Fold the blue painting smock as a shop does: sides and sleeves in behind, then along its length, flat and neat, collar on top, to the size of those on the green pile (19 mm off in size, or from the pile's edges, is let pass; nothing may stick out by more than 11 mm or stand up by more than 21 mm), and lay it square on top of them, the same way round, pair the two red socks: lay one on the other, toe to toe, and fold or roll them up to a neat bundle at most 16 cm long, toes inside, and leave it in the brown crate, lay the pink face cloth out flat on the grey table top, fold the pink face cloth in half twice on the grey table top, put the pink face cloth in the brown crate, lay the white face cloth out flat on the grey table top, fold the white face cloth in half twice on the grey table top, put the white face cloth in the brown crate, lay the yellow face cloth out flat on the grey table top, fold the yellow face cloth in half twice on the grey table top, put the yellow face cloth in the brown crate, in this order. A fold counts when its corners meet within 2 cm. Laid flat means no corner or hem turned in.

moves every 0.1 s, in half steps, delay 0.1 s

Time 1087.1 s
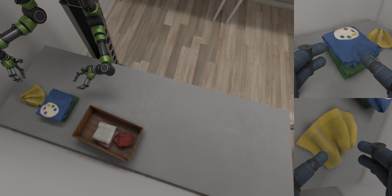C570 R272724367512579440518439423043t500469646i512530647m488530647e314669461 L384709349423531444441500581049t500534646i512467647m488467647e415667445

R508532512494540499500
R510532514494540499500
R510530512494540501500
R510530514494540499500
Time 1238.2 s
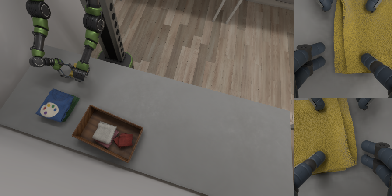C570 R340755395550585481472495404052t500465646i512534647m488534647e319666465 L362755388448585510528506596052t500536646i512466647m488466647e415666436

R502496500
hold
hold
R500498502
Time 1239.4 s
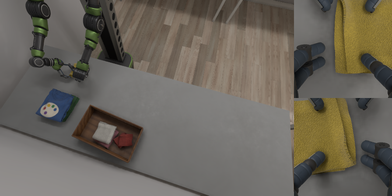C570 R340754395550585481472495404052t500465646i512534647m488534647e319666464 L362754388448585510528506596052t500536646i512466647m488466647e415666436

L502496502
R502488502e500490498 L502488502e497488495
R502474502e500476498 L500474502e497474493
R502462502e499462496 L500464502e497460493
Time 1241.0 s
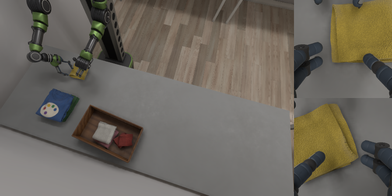C570 R340747396542588477448502414052t500465646i512534647m488534647e320664472 L368744393444582495527524593059t500539646i512462647m488462647e424668455

R501494506512536502500 L527484529476500508500
R505496509512536502500 L526488539476500508500
R509496508511534504500 L524494549477500506500
R512498510511534504500 L521498554479500506500
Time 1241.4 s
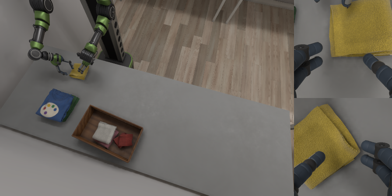C570 R340746397535590475431507428052t500465646i512534647m488534647e321666477 L372742399440578483526539588059t500539646i512462647m488462647e430671470

R513498508511534504500 L519500556479500506500
R513498508512536502500 L519500556479500506500
R511498506512534502500 L519500556479500506500
R513498508512534502500 L521500556479500506500
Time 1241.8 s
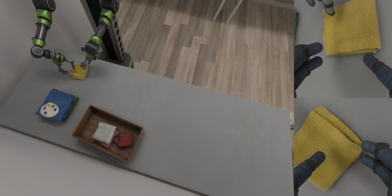C570 R342746398527593475417510446052t500465646i512534647m488534647e323668483 L376742408437573473524552582059t500539646i512462647m488462647e436671485

R513498508510534504500 L521500556478500508500
R513498508510534504500 L521500556478500508500
R511500508511534504500 L519500556479500506500
R513500506512536502500 L513502553479500506500
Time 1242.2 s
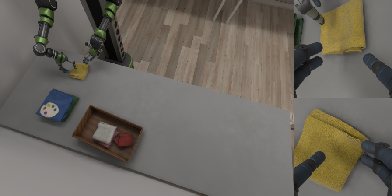C570 R344746399519596478406511468052t500465646i512534647m488534647e325669488 L380742419434565463522564573059t500539646i512462647m488462647e443667503

R517502505512536502500 L508504550479500506500
R518502503512536502500 L504506549481500507500
R520502503511536504500 L502506549481500505500
R517502505511536504500 L502506549481500505500
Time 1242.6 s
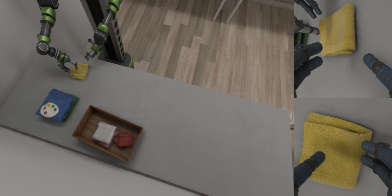C570 R347747400512598482401511491052t500465646i512534647m488534647e326670491 L380743428432558455519574565059t500539646i512462647m488462647e450663512

R519502505511536504500 L502506549481500507500
R517502505511536504500 L503506551481500507500
R518502503510534502500 L504506549483500507500
R516506503510532502500 L503508543483500505500
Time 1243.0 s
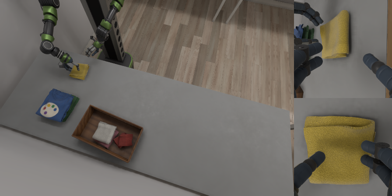C570 R350747401507599487401508511052t500465646i512534647m488534647e327670493 L380744435430550449517581557059t500539646i512462647m488462647e457660516

R514506502510530502500 L502508535483500505500
R513508504510530504500 L501508529483500505500
R513508504510530504500 L500508526483500505500
R513508504510528504500 L501510529483500503500
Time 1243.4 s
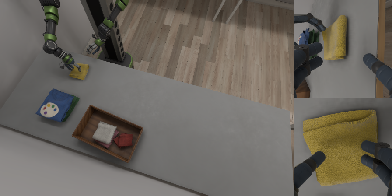C570 R352749401503600492405505530052t500465646i512534647m488534647e328670493 L381745441429543444514587548059t500539646i512462647m488462647e468657513

R512506502510528502500 L499508528485500504500
R512506502508528501500 L501508527485500504500
R510506502508526501500 L498504526485500506500
R508504501506518501500 L497502520489500506500
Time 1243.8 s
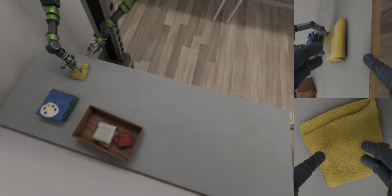C570 R355750402501600498413501549052t500465646i512534647m488534647e329670493 L381747446428535440513592538059t500539646i512462647m488462647e481656495

hold
L497498504
hold
hold
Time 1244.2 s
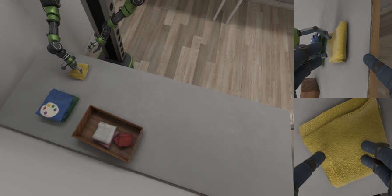C570 R355751401500600500415500552052t500465646i512534647m488534647e329670493 L380747447427532440511593536059t500539646i512462647m488462647e483656488

hold
R500500502
hold
hold
L498500500
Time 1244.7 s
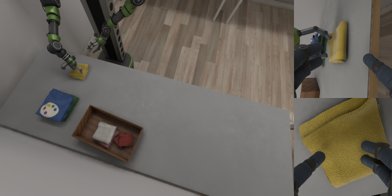C570 R355751401500600500415501552052t500465646i512534647m488534647e329670493 L380747447427532439511593536059t500539646i512462647m488462647e483656488

hold
hold
L500500502
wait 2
R500504502
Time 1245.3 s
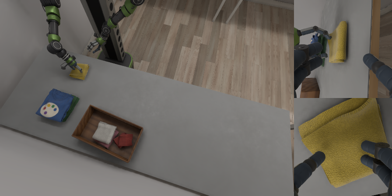C570 R355751401500600500414501552052t500465646i512534647m488534647e329670493 L380747447427532439511593536059t500539646i512462647m488462647e483656488

R500510502
R500514502
R498516502
R498516502
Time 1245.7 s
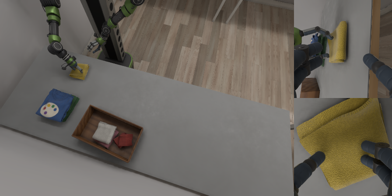C570 R355753402500600500414500552052t500465646i512534647m488534647e329670492 L380747447427532439511593536059t500539646i512462647m488462647e483656488

R500516502
R500514502
R500514502
R499510504500490500500
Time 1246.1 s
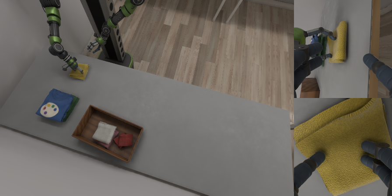C570 R355756402500600500414500552052t500465646i512535647m488534647e329670491 L380747447427532439511593536059t500539646i512462647m488462647e483656488

R501504506500478500500
R501502506500470500500i500499500
R501502506500466500500
R501500506500466500500
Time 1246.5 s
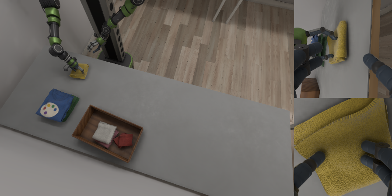C570 R355757402500600500408500540052t500465646i512534647m488533647e329669489 L380747447427532439511593536059t500539646i512462647m488462647e483656488

R501500506500466500500m500501500
R501500508500466500500
R501500508500466500500t500500499m500501499
R501500508500468500500
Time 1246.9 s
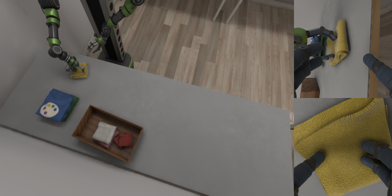C570 R356756403500600500402500518052t500465646i512534647m488533647e329669486 L380747447427532439511593536059t500539646i512462647m488462647e483656488

R501500506500468500500m500502500
R501500506500466500500m500502500
R501500506500466500500
R501500506500466500500i500499499
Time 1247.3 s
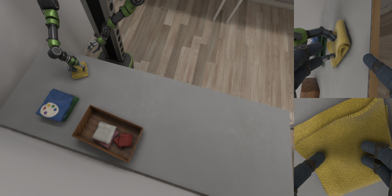C570 R356757404500600499400500497052t500465645i512534647m488534646e329668483 L380747447427532439511593536059t500539646i512462647m488462647e483656488

R501500506500468500500t500500501
R503500509500468500500m500501501
R503500509502468500500
R501500508502466500500
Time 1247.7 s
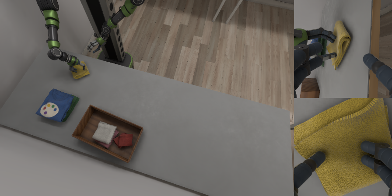C570 R356757405500600499402500479052t500465645i512534646m488534646e330667481 L380747447427532439511593536059t500539646i512462647m488462647e483656488

R501500506500466500500
R501500508500466500500t500499500i500500501
R501500508500466500500
R501500506500466500500
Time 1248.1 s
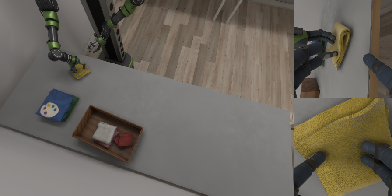C570 R356757406500600500410500457052t500465646i512534646m488534647e331666477 L380747447427532439511593536059t500539646i512462647m488462647e483656488

R501500506500466500500
R501500506500466500500
R501500508500466500500
R501500508500466500500
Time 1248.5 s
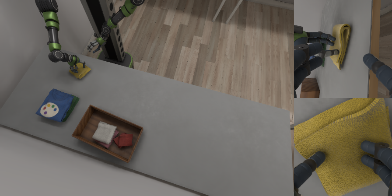C570 R357757407500600499421499439052t500465645i512534647m488534647e332665474 L380747447427532439511593536059t500539646i512462647m488462647e483656488

R501500508502466500500
R501500508502466500500
R503500507500466500500m500500499
R503500507500466500500m500499500
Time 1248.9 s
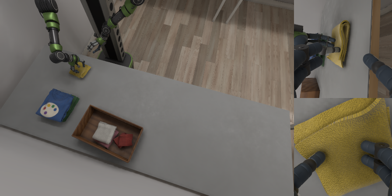C570 R357756408500600500434500425052t500465645i512534647m488534647e332664472 L380747447427532439511593536059t500539646i512462647m488462647e483656488

R501500508500468500500
R501500506500478500500t500499500
hold
Rm500501500
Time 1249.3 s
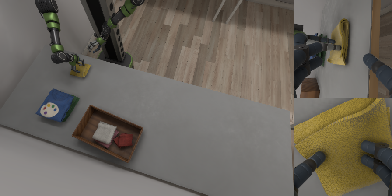C570 R357757409500600500447500415052t500465645i512534647m488534647e334663470 L380747447427532439511593536059t500539646i512462647m488462647e483656488

hold
hold
R499500504500494500500 L502500500
R499500506500486500500 L506498499502500500500
R501500508500480500500 L508498499502500498500
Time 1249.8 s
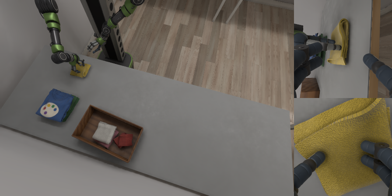C570 R357757409500600500451500413052t500465645i512534647m488534647e334663470 L381747447427532440511593536059t500539646i512462647m488462647e482656490

R502500511500480500500 L506498499502500498500
R500500510500480500500 L507500497
R501500508500480500500 L509500497502500500500
R501500508500480500500 L509500497502500500500
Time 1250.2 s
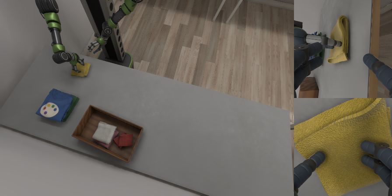C570 R358757410500600500461500408052t500465645i512534647m488534647e335663470 L382747446427533440511592537059t500539646i512462647m488462647e482656494

R503500509500480500500 L509498497502500498500
R503500509500480500500 L507498497502500498500
R501500508500480500500 L507498497
R501500508500480500500i500500499 L507500497502500500500
